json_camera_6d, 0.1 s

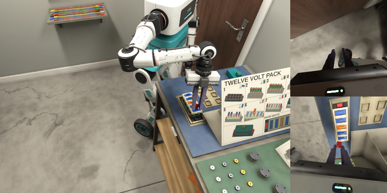R 233 45 883, -1 85 53, 100 1 1, 19. L 385 -156 1896, 0 67 74, 4 74 -67, 30. Base. Camera 1672, 0 -67 -74
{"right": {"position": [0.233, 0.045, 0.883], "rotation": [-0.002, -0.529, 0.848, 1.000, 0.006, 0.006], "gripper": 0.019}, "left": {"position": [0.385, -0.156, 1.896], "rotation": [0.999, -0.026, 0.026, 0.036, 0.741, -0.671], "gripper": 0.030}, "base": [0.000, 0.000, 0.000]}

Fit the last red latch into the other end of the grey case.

{"right": {"position": [0.252, 0.057, 0.885], "rotation": [-0.202, -0.514, 0.834, 0.978, -0.156, 0.141], "gripper": 0.000}, "left": {"position": [0.385, -0.156, 1.896], "rotation": [0.999, -0.026, 0.025, 0.036, 0.741, -0.671], "gripper": 0.030}, "base": [0.000, 0.000, 0.000]}
